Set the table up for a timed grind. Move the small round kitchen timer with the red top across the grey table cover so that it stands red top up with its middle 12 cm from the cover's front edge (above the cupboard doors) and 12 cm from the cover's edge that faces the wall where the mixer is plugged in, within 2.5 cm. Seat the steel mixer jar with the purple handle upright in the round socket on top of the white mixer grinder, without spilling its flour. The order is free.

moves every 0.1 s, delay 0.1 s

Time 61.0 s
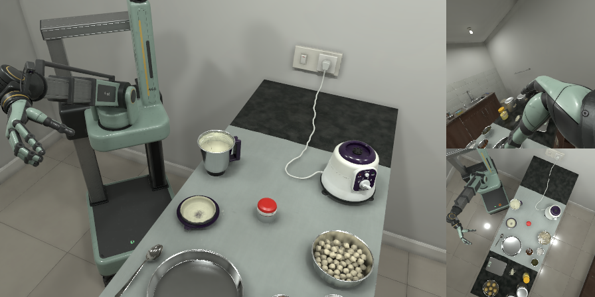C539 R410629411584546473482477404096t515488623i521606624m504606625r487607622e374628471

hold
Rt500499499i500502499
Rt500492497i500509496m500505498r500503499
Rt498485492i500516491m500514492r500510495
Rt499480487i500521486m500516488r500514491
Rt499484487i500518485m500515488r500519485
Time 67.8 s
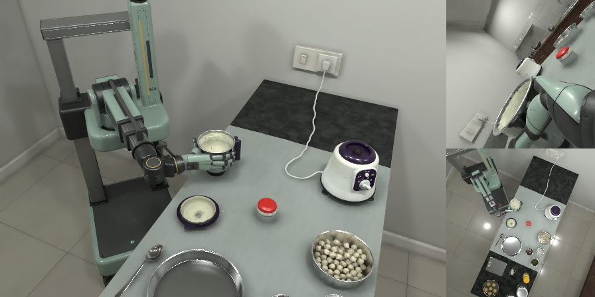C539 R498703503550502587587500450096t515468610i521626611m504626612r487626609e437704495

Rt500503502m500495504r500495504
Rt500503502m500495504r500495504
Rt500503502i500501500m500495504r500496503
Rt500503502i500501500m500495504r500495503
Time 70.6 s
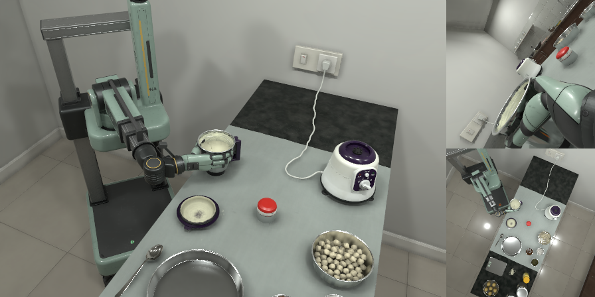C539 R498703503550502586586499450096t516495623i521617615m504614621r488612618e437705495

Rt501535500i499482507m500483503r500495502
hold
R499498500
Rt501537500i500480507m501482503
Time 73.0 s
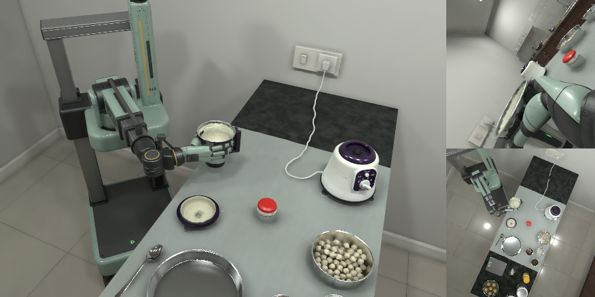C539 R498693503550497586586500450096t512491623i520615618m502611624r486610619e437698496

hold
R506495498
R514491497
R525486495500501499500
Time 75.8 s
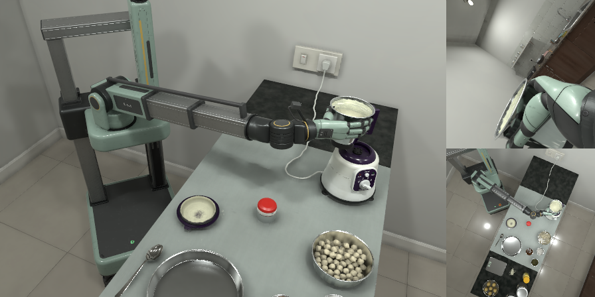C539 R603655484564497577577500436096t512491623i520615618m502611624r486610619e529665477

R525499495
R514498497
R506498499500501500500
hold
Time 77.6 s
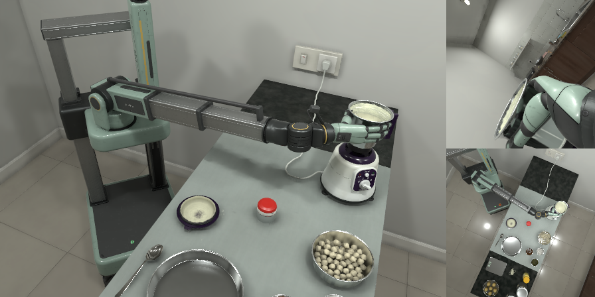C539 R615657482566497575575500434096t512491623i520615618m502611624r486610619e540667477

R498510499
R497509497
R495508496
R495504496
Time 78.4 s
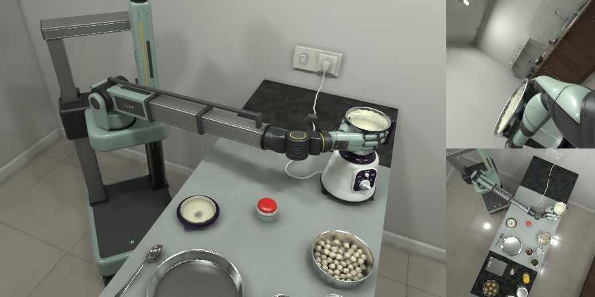C539 R614664481566496575575500434096t513491623i521615618m503611624r487610619e539672476

hold
hold
hold
Ri499473508m501479502r501495502
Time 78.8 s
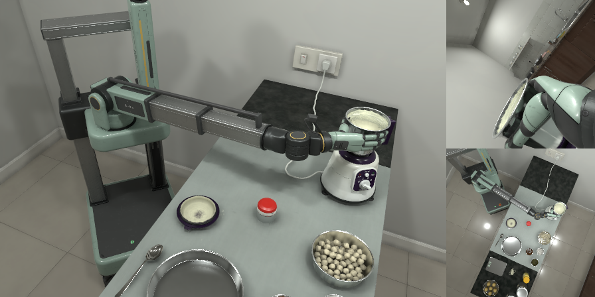C539 R614664481566496575575500434096t514491623i521615618m503611624r487610619e539673476

R499499500t503543503i499477507m501482502r501499500
Rt503514504i500494502m501500497r501505497
Rt502482491i500510492m501511490r500516489
Rt500475484i500513490m501516487r500519486
Rt499474480i500513489m501514488
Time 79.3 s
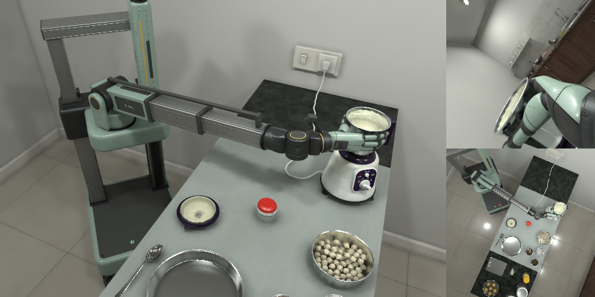C539 R614664481566496575575500434096t516482620i521621614m504618617r487620613e539673476

R499499499t499486488i500507494m500510492
Rt501494495i500501499m500504497
Rt500499499
hold
hold
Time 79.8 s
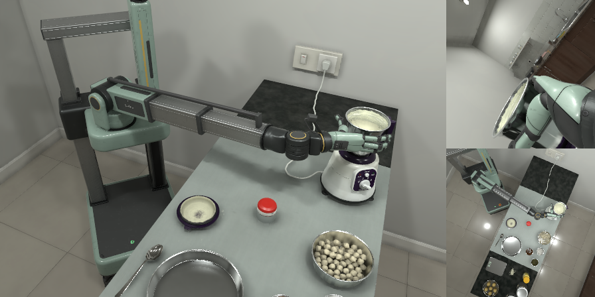C539 R614664481566497575575500434096t515463606i521631606m504631608r487630605e539673476

R492499490t500502502i500498502m500498502r500498502
R484500479t500506505i500494505m500494505r500495505
R473500466t500509507i500491507m500491507r500492507
R465501458500500501500t500511508i500490508m500490508r500490508
R459504458499503504500t500509507i500489508m500489508r500489508
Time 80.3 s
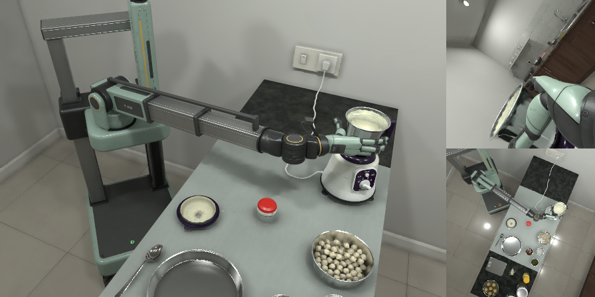C539 R609664476566497575575500434096t515469611i521624611m504625613r487626609e535673471

R455508462499507508500t500507505i500489508m500489508r500489507
R457511475498511511500i500489507m500489507r500489507
R461513485497514514500t500504502i500489506m500489505r500489505
R465515492496516516500t500505502m500489502r500489503
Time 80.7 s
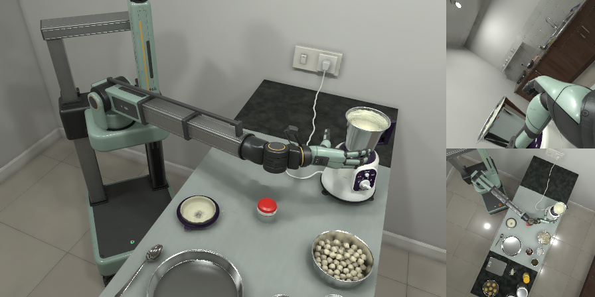C539 R597666464570501572572504430096t515478618i521613620m504613622r487614618e521672463

R466515495496516516500t500507504i500495502m500495501r500495501
R466515495497516516500t500508504i500496501m500496500r500496500
R467514495497516516500t500509503i500496500
R467515495497516517500t501505502i500498500
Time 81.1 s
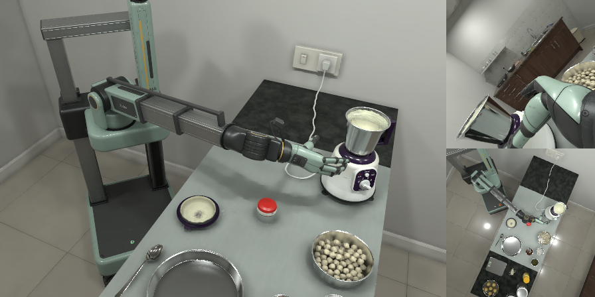C539 R584673460581520556554514417096t514486622i521603625m504602625r487602622e509668471

R468515495496516517500t501503501
R468514495496515517500t500502500
R468515495496515517500
R468515496497516517500t500501500
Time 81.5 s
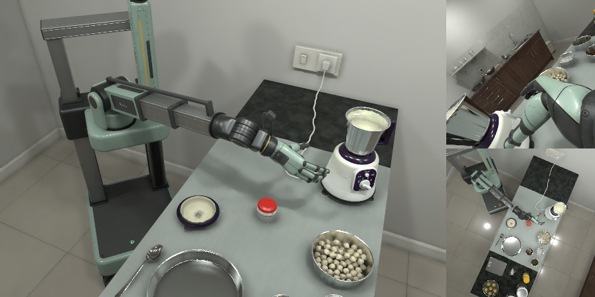C539 R572680458584538539534519408093t515492624i521601625m504600625r487601622e501664480

R469515496497516517500
R469515496497516517500
R470516495496515517500
R470516495496515517500
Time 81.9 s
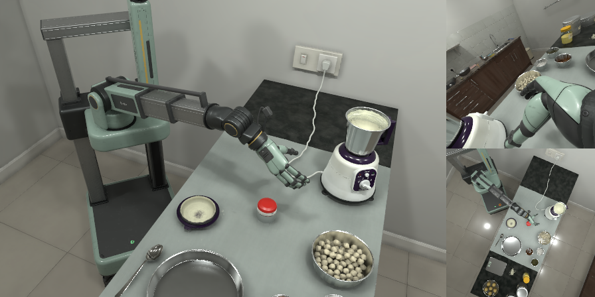C539 R561686456580555521512520403093t515493624i521601625m504600625r487601622e497661488

R470516495497516517500
R470516495497516517500
R470516495497516517500
R470516495497516517500
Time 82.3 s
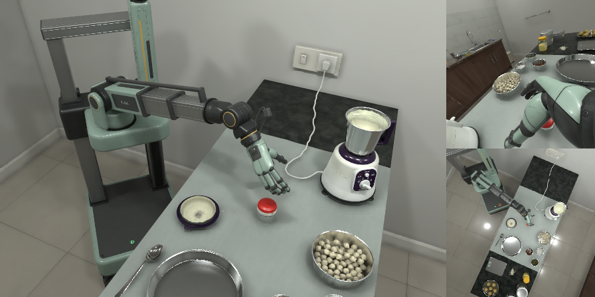C539 R550692453570571504489517402092t515493624i521601625m504600625r487601622e496661494

R471516496497516517500
R471517495497515517500
R472517495497515517500
R476515495497513515500
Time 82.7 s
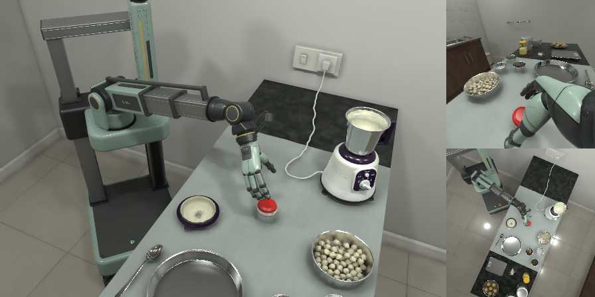C539 R539698451554583490468509406092t515493624i521601625m504600625r487601622e498662498

R481512497498511512500
R488508498499507508500
hold
hold
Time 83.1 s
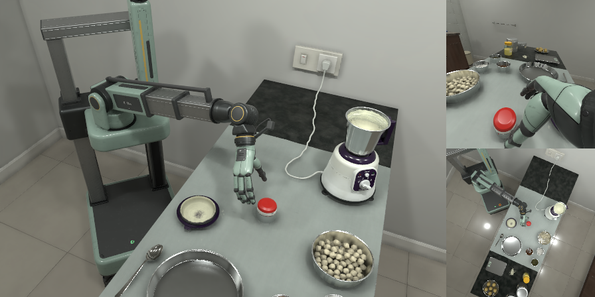C539 R532703450540590481455501411092t515493624i521601625m504600625r487601622e501665500

R499500499
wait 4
R500500499
hold
hold
R500500500
hold
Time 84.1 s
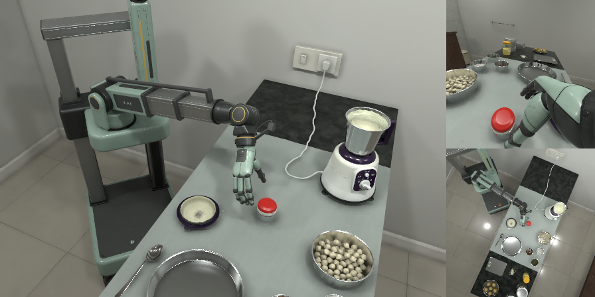C539 R531704449538590480454500411092t515493624i521601625m504600625r487601622e502665500

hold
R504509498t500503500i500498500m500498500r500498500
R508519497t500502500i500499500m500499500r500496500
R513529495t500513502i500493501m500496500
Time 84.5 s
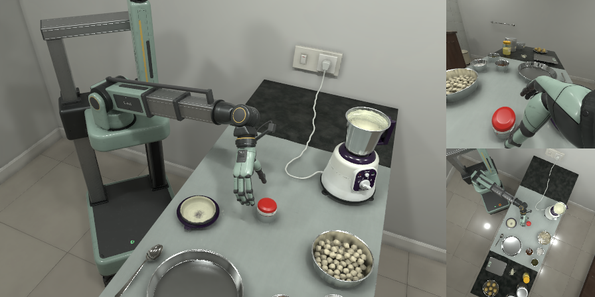C539 R532705450538590480454500411091t515494624i521600625m504600625r487600622e502666500

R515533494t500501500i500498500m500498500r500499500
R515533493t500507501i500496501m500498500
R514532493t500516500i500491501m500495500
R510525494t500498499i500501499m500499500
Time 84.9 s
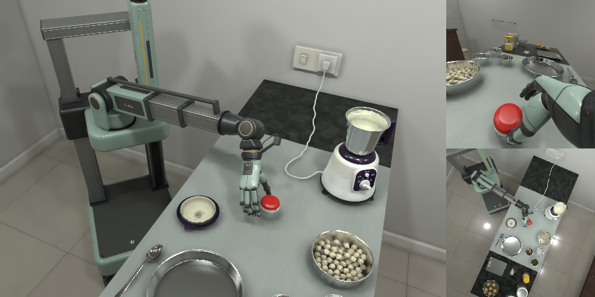C539 R537717447538590480454500411081t515500625i521595626m504597625r488597622e507675498

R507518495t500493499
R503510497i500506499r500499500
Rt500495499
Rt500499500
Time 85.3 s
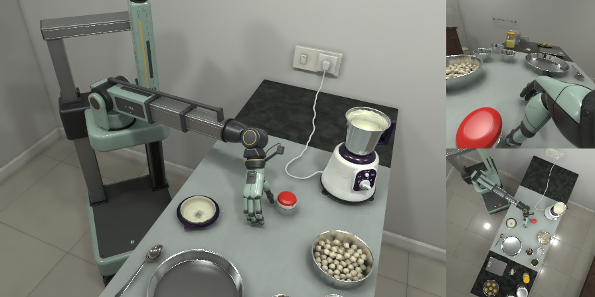C539 R540723446538590480454500411084t515497625i521596625m504596625r488597622e510681496

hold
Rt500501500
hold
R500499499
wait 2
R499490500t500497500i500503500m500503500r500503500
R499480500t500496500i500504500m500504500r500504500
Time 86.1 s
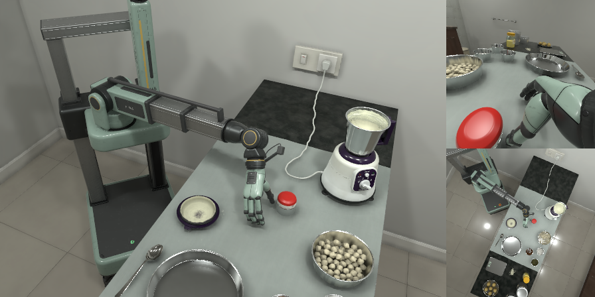C539 R540723446538590480454500411084t515498624i521597625m504596625r488597622e510682496

R500466501
R503459505
R510459515m500501500
R518467525
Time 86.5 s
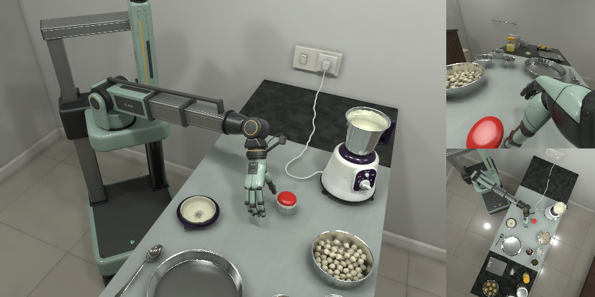C539 R541712447538590480454500411092t515494624i521600625m504600625r487600622e510674497

R520478529
R518487526500500499500
R511493517
R506497508
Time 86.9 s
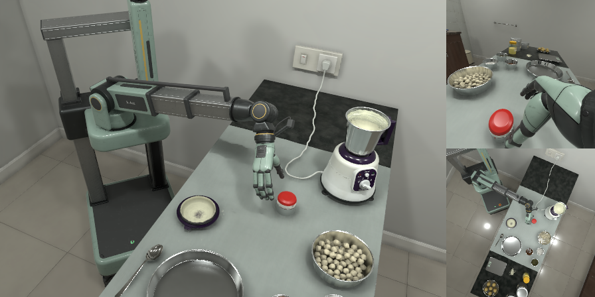C539 R547704456539590480454500411092t515493624i521600625m504600625r487600622e516666504

R502499502500500500500
hold
hold
R499499499
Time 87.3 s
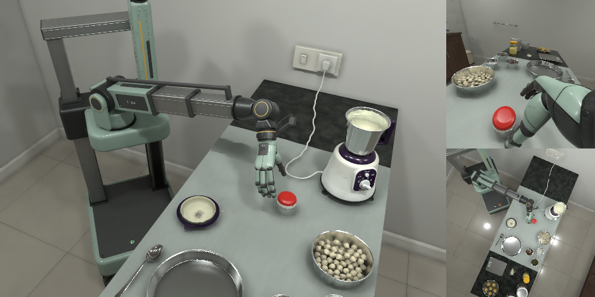C539 R549704458539590480454500411092t515493624i521600625m504600625r487600622e517665506

hold
R499501499t500502500i500498500m500498500r500498500
R503509497i500499500m500499500r500496500
R507518495t500512502i500494501m500496500r500497500
R512527493t500501500i500499500m500498500r500499500
R514532492t500505500i500497500m500498500
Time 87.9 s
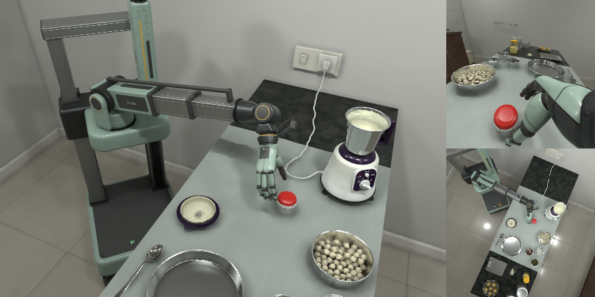C539 R550708457539590480454500411082t515500625i521597626m504598625r488597622e519668506

R514534492t501516500i500491501m500495500
R513531492t500499500i500501500m500499500
R510524494t500493499i500503499
R507516496
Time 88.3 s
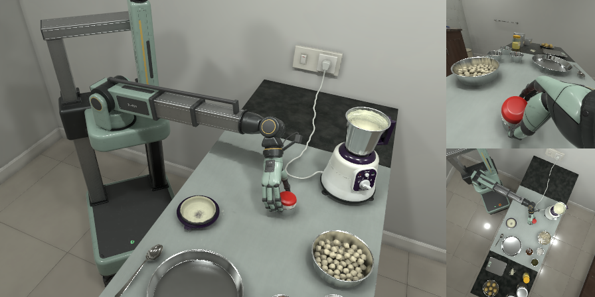C539 R555720454539590480454500411074t515505626i521594626m504595625r488597622e523678503

R503509498
R501504499
hold
hold
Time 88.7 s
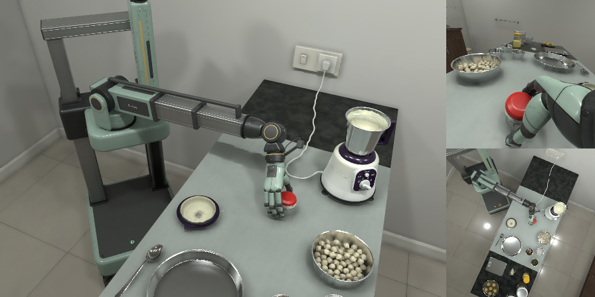C539 R557723454539590480454500411084t515497624i521597625m504596625r488597622e525682502

R499499499
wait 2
Rt500504500i500495500m500496500r500496500
Rt500506500i500494500m500495500r500495500
Rt500506500i500494500m500495500r500495500
Rt500505500i500494500m500495500r500495500
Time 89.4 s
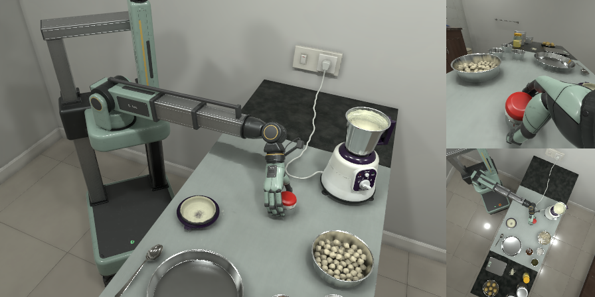C539 R557723453539590480454500411075t515502624i521592625m504592625r488593621e525682502

Rt500506500i500494500m500495500r500495500
Rt500505500i500494500m500495500r500495500
Rt500505500i500494500m500495500r500495500
Rt500505500i500494500m500495500r500495500
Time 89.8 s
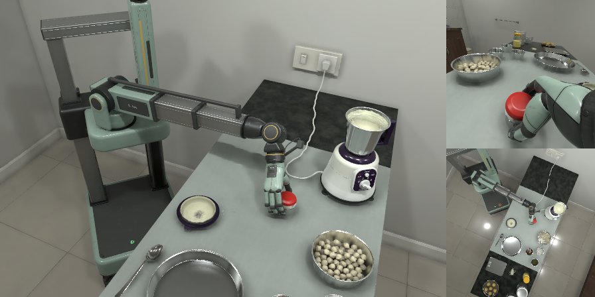C539 R557723453539590480454500411062t515508624i521585625m504586625r488587621e525682502

Rt500505500i500500501m500495500r500495500
Rt500499500i500501500m500495500r500495500
Rt500503500i500498500m499500500r500494500
Rt500507500i500494500m500499500
